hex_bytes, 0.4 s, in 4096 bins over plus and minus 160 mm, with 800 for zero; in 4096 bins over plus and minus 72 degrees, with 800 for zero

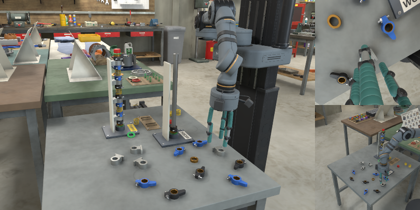R 239 464 915, -2 100 5, -53 -5 85, 53. Base. Camera 529, 0 34 94, 100 -1 0

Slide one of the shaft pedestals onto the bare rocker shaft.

7EB7158028327F58EE953800800800
